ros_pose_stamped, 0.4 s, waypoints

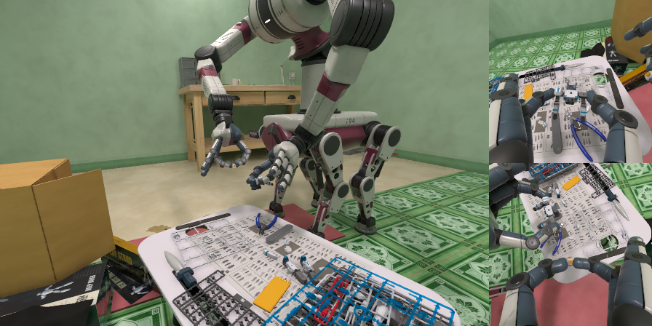R 540 226 426, 6 61 -79, 99 -14 -3, 6, tips 0 -13 129, 23 91 139, 0 11 131, -23 90 140. L 510 331 413, 87 23 -43, 12 -96 -26, 46, tips 0 33 145, 23 -85 143, 0 -31 147, -23 -81 144. Camera 788 868 608, -39 -89 -24, -91 41 -3
right_pose: {position: {x: 0.5400, y: 0.2260, z: 0.4259}, orientation: {x: -0.716, y: -0.619, z: -0.236, w: 0.222}}
right_gripper: {position: 0.0058}
right_thumb: {thumb_x: 0.0000, thumb_y: -0.0129, thumb_z: 0.1288}
right_index: {index_x: 0.0230, index_y: 0.0906, index_z: 0.1390}
right_middle: {middle_x: 0.0000, middle_y: 0.0106, middle_z: 0.1305}
right_ring: {ring_x: -0.0230, ring_y: 0.0897, ring_z: 0.1396}
left_pose: {position: {x: 0.5104, y: 0.3309, z: 0.4126}, orientation: {x: -0.845, y: 0.015, z: -0.514, w: 0.145}}
left_gripper: {position: 0.0464}
left_thumb: {thumb_x: 0.0000, thumb_y: 0.0335, thumb_z: 0.1451}
left_index: {index_x: 0.0230, index_y: -0.0848, index_z: 0.1426}
left_middle: {middle_x: 0.0000, middle_y: -0.0306, middle_z: 0.1467}
left_ring: {ring_x: -0.0230, ring_y: -0.0810, ring_z: 0.1441}

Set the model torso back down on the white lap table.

right_pose: {position: {x: 0.5162, y: 0.2058, z: 0.3470}, orientation: {x: -0.778, y: -0.550, z: -0.245, w: 0.179}}
right_gripper: {position: 0.0000}
right_thumb: {thumb_x: 0.0000, thumb_y: -0.0094, thumb_z: 0.1269}
right_index: {index_x: 0.0230, index_y: 0.0907, index_z: 0.1388}
right_middle: {middle_x: 0.0000, middle_y: 0.0055, middle_z: 0.1281}
right_ring: {ring_x: -0.0230, ring_y: 0.0903, ring_z: 0.1392}
left_pose: {position: {x: 0.4424, y: 0.4580, z: 0.3717}, orientation: {x: -0.819, y: -0.183, z: -0.512, w: 0.186}}
left_gripper: {position: 0.0318}
left_thumb: {thumb_x: 0.0000, thumb_y: 0.0196, thumb_z: 0.1421}
left_index: {index_x: 0.0230, index_y: -0.0847, index_z: 0.1426}
left_middle: {middle_x: 0.0000, middle_y: -0.0109, middle_z: 0.1418}
left_ring: {ring_x: -0.0230, ring_y: -0.0807, ring_z: 0.1442}
